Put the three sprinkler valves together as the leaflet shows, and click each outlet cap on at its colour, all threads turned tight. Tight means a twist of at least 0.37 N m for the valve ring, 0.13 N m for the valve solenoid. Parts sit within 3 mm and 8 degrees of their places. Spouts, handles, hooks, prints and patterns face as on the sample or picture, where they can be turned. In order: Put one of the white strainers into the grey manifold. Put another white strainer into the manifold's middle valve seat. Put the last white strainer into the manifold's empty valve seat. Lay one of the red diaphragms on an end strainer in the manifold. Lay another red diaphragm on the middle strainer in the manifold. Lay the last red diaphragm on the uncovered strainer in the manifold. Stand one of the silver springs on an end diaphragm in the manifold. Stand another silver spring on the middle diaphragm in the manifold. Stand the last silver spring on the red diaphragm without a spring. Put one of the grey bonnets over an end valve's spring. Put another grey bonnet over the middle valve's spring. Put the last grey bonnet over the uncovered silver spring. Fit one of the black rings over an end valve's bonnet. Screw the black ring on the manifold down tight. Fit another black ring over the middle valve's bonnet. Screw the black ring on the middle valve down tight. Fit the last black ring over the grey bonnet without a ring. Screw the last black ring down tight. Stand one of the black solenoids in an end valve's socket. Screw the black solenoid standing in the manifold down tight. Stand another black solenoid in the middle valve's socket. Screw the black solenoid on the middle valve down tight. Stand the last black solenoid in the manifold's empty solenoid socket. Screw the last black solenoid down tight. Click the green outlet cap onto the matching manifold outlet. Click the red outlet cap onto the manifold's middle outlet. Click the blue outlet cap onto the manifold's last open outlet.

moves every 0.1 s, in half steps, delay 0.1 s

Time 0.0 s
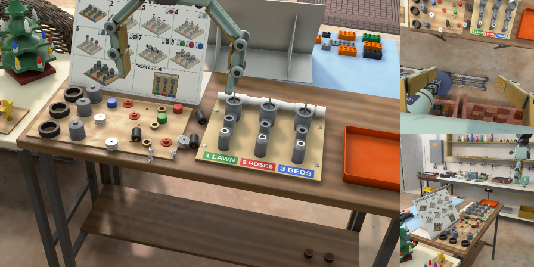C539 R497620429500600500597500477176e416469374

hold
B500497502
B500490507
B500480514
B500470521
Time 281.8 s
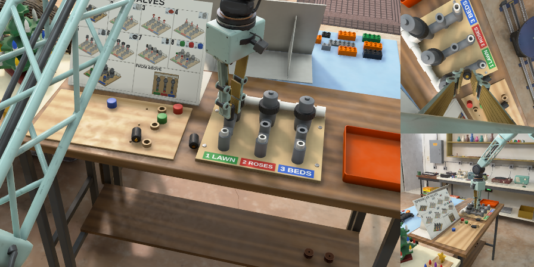C539 R528690507501600500421500438023e495520433

R500500500500582500500
R500500500499582502500
R500500500500572500500
R500500500500558500500
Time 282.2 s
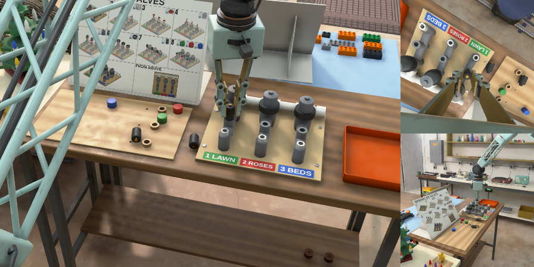C539 R529690507500600500400500494023e495520433

R500500500500534500500
R500500500500514500500
hold
hold
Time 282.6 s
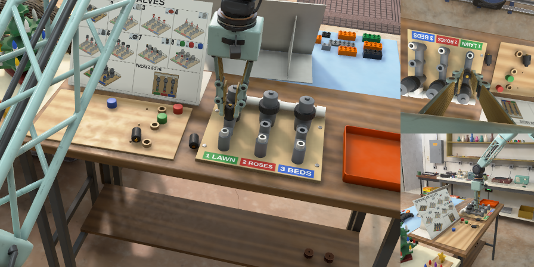C539 R529690507500600500402500522023e495520433

R500500500500500500511
hold
hold
hold
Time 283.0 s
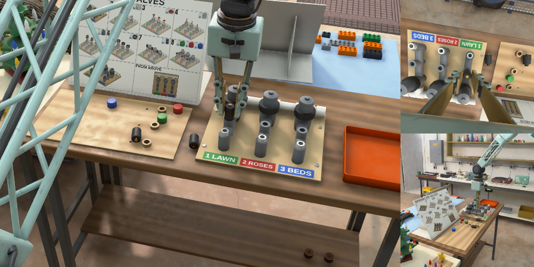C539 R529690507500600500402500522035e495520433

R500500500500498500500
R500500500500476500500
R500500500500450500500
R500500500500430500500
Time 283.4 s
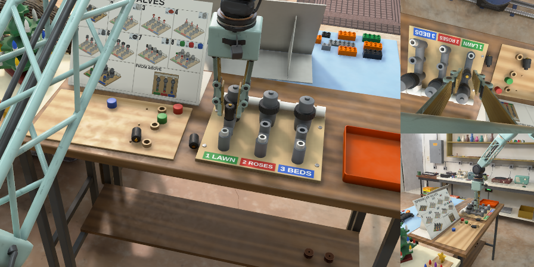C539 R528690507500600500401500511035e495520433

R500500500500420500500
R500500500500418500500
R500500500500418500500
R500500500500418500500
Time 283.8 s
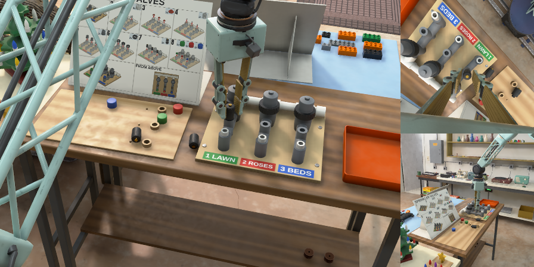C539 R528690507500600500411500455035e495520433

R500500500500418500500
R500500500500418500500
R500500500500416500500
R500500500500418500500
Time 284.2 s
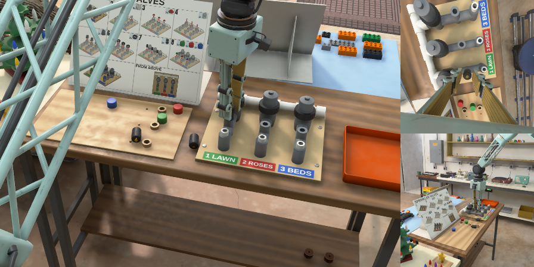C539 R528690507500600500452500412035e495520433

R500500500500418500500
R500500500498418499500
R500500500498418499500
R500500500500418500500
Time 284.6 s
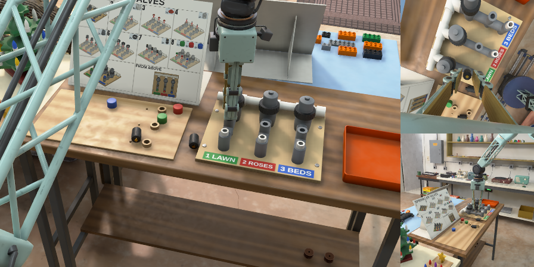C539 R529690507500600500511500401035e495520433

R500500500500418500500
R500500500500418500500
R500500500500418500500
R501500498500418500500
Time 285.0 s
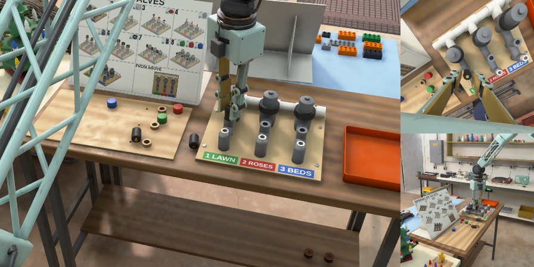C539 R528690507500600500565500424035e495520433

R500500500500418500500
R499500502500418500500
R500500500500416500500
R500500500500416500500
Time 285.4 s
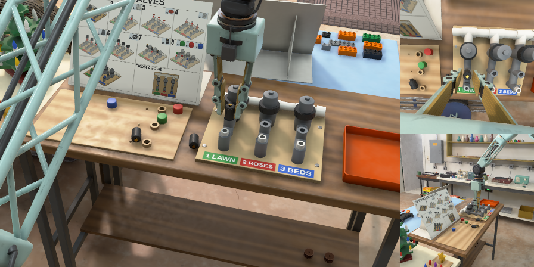C539 R528690507500600500597500475035e495520433

R500500500500418500500
R500500500500418500500
R500500500500418500500
R500500500500418500500
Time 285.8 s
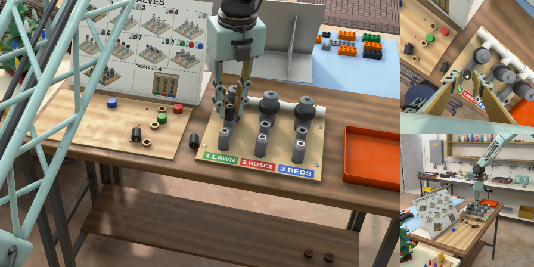C539 R528690507500600500594500535035e495520433

R500500500500418500500
R500500500500418500500
R500500500500418500500
R500500500500418500500
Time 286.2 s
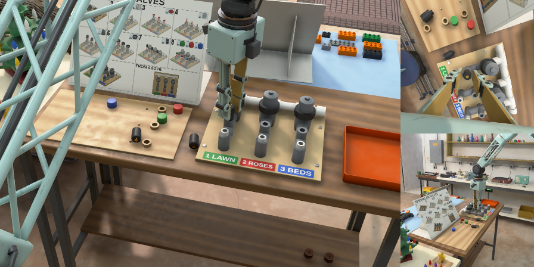C539 R528690507500600500557500582035e495520433

R500500500500418500500
R500500500500418500500
R500500500500418500500
R500500500500418500500
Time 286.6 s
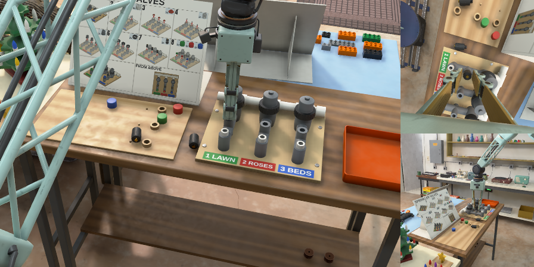C539 R528690507500600500501500600035e495521433

R500500500500418500500
R500500500500418500500
R500500500500418500500
R500500500500428500500
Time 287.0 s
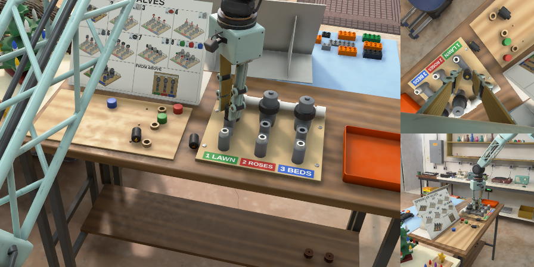C539 R528690507500600500444500583035e495521433

R500500500500444500500
R500500500500466500500
R500500500500486500500
hold
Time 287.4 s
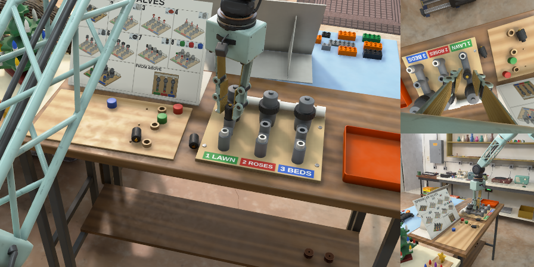C539 R528690507500600500419500558035e495521433

hold
R502500501500500500484
hold
R500500500
hold
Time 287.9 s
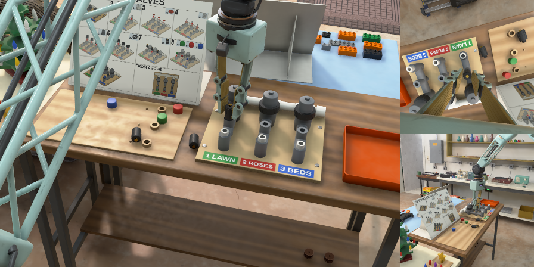C539 R529690507500600500419500558025e495521433

hold
hold
R500500500500512500500
R500500500500538500500
R500500500500562500500
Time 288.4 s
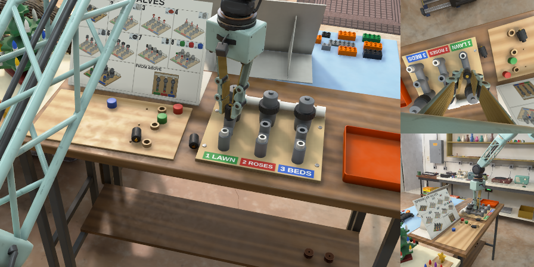C539 R529690507500600500420500560023e495521433

R500500500502574501500
R500500500500580500500
R500500500500582500500
R498500499500582500500
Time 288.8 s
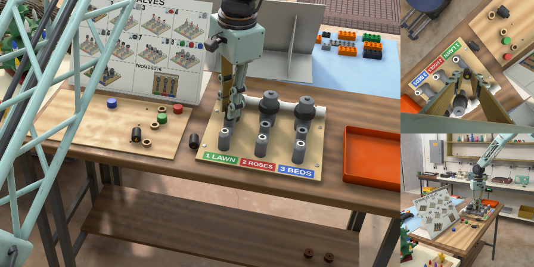C539 R529690507500600500460500592023e495521433

R500500500500582500500
R500500500500582500500
R500500500500582500500
R500500500500584500500
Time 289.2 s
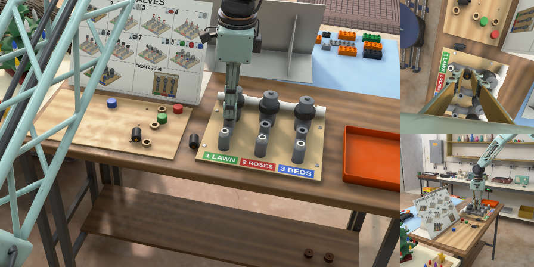C539 R529690507500600500519500598023e495521433

R500500500500582500500
R500500500500582500500
R499500502500582500500
R499500502500582500500
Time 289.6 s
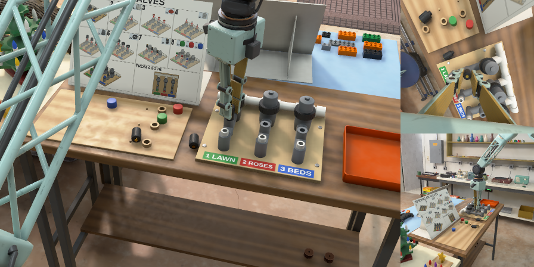C539 R529690507500600500571500570023e495521433

R500500500500582500500
R500500500500582500500
R500500500500582500500
R500500500500582500500
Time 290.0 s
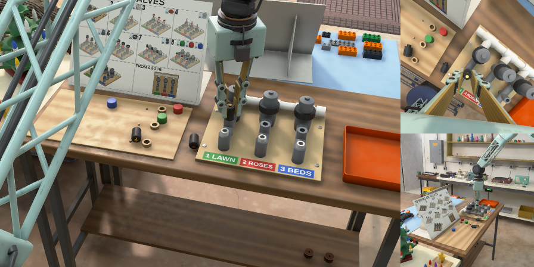C539 R529690507500600500598500517023e495521433

R500500500501584498500
R500500500500584500500
R500500500500582500500
R502500501500582500500
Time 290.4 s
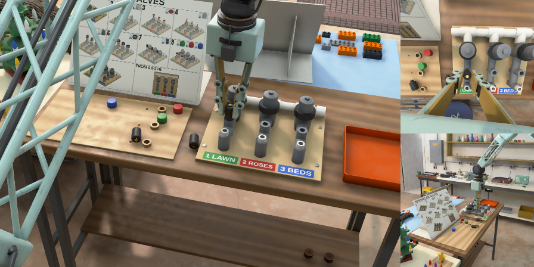C539 R528691507500600500591500458023e495520433

R500500500500582500500
R502500501500582500500
R500500500500582500500
R502500501500582500500
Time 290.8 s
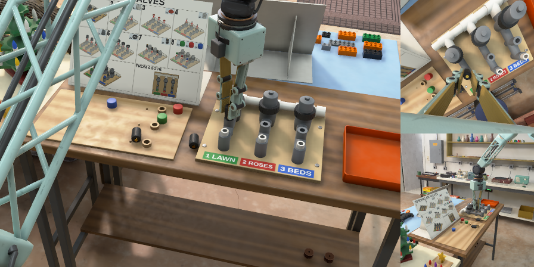C539 R528691507500600500551500414023e495521433

R500500500500584500500
R500500500500584500500
R500500500500582500500
R502500501500582500500
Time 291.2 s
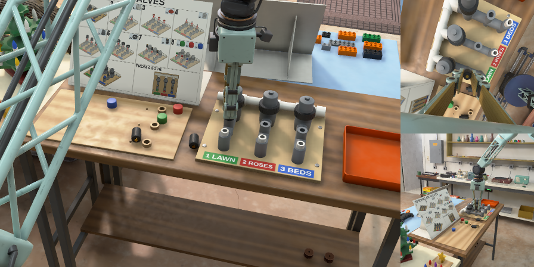C539 R528691507500600500493500400023e495521433

R500500500500582500500
R500500500500582500500
R501500498500582500500
R501500498500582500500
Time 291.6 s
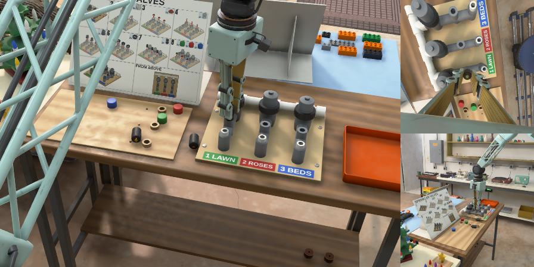C539 R528691507500600500438500422023e495521433

R501500498500582500500
R500500500500582500500
R500500500500584500500
R500500500500578500500
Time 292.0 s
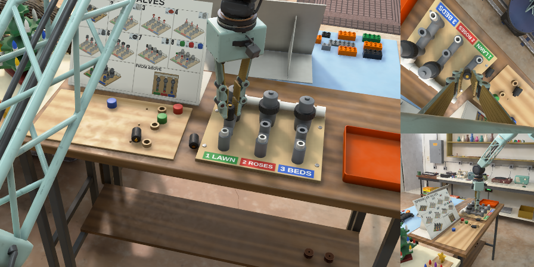C539 R528691507500600500404500471023e495521433

R501500498500564500500
R501500498500546500500
R500500500500524500500
hold
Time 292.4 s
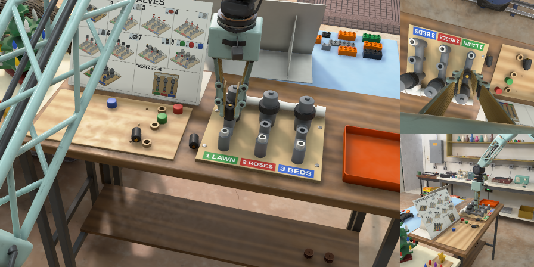C539 R529691507500600501402500518023e495521433

hold
R500498500500500500511
hold
hold
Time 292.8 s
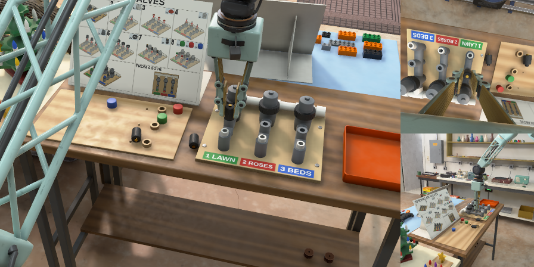C539 R529691507500600500402500521024e495521433

hold
R500502500499498502500
R500500500500476500500
R500500500500450500500
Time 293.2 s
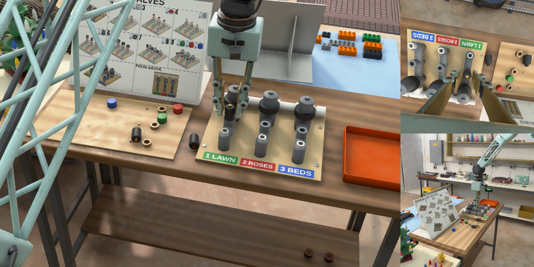C539 R528690507500600500402500521035e495521433

R498500499500430500500
R500500500500420500500
R500500500500418500500
R500498500500418500500
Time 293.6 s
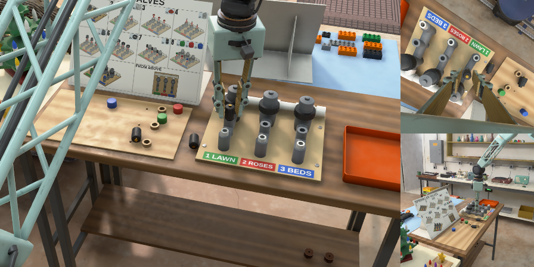C539 R528691507500600500403500476035e495521433

R502502501500418500500
R500502500500418500500
R500500500500418500500
R500498500500418500500
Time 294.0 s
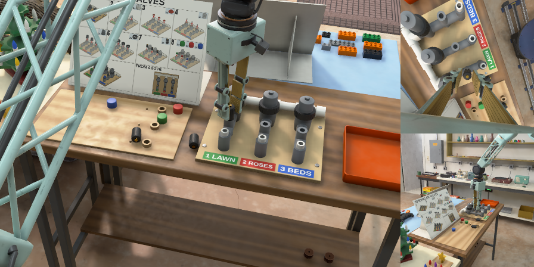C539 R529691507500600500434500425035e495521433

R500500500500418500500
R500500500500418500500
R500500500500418500500
R500500500500418500500
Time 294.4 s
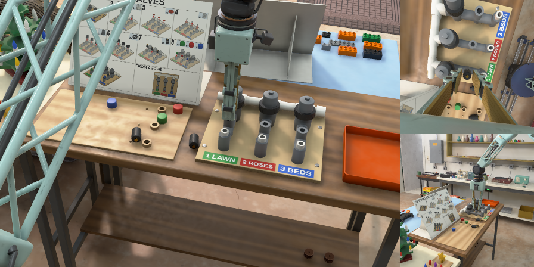C539 R528691507500600500488500401035e495521433

R500500500500418500500
R500500500500418500500
R500500500500418500500
R500500500500418500500
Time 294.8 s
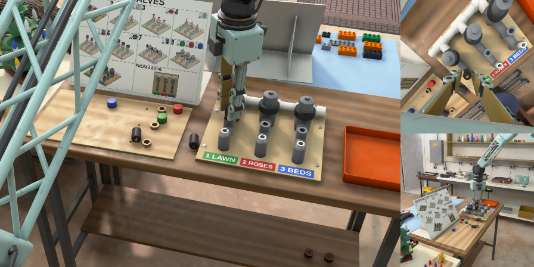C539 R528691507500600500547500412035e495521433

R500500500500418500500
R500500500500418500500
R500500500500418500500
R500500500500418500500
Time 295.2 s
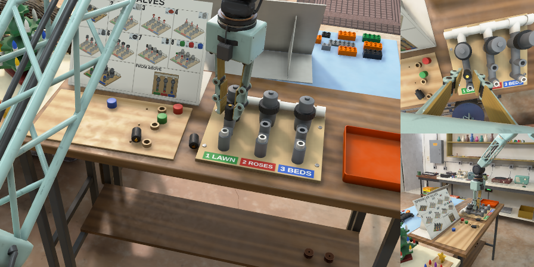C539 R528691507500600500589500454035e495521433

R500500500500418500500
R500500500500418500500
R500500500500418500500
R500500500500418500500
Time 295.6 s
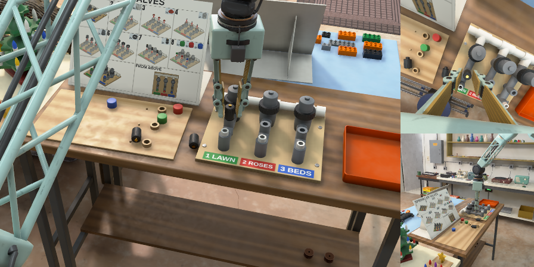C539 R528691507500600500599500513035e495521433

R500500500500418500500
R500500500500418500500
R500500500500418500500
R500500500500418500500
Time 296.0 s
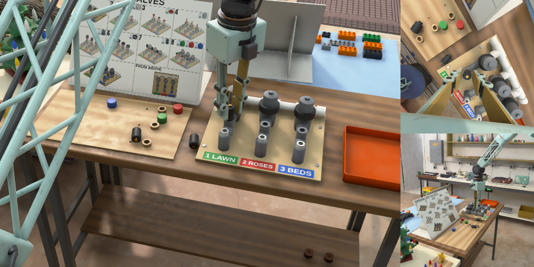C539 R528691507500600500575500566035e495521433

R500500500500418500500
R500500500500418500500
R500500500500418500500
R500500500500418500500
